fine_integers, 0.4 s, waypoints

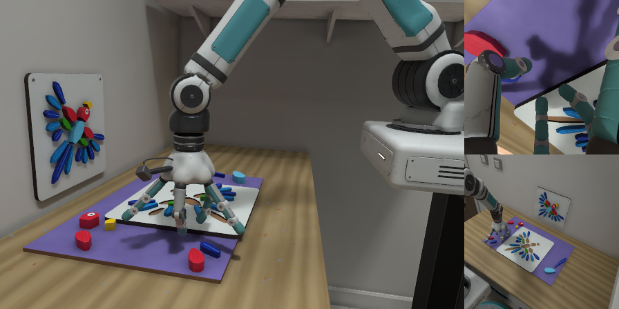R 530 194 57, 0 -1 -100, 3 -100 1, 49, tips 0 -33 147, 112 -36 130, 19 26 147, -19 26 147, -111 -36 131. Base. Camera 335 817 350, 17 -96 -23, -98 -18 5
52956,19363,5712,31349,411,31,4874,0,-3267,14657,11187,-3611,13017,1864,2596,14659,-1902,2634,14678,-11132,-3600,13068,0,0,0

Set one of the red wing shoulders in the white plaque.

48739,27138,4955,30653,7066,15,4877,0,-3209,14656,11320,-3660,12876,1880,2601,14655,-1878,2670,14676,-11323,-3668,12872,-8,16,0
